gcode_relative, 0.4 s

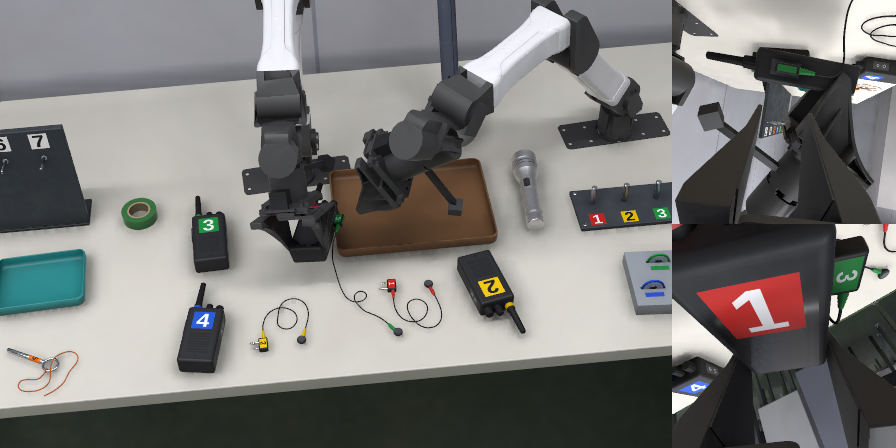R 326 -308 92, 53 3 -85, 34 91 24, 58. L 301 -209 147, -29 -77 -57, 93 -36 2, 34. Camera 1565 -390 1406, -70 7 -72, 15 99 -5

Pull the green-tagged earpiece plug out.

T1 G91 G1 X0.0 Y0.0 Z0.0 A0.0 B0.0 C0.0 S47.4
T2 G91 G1 X-7.1 Y-16.8 Z-27.8 A-0.3 B0.9 C-0.2 S34.4
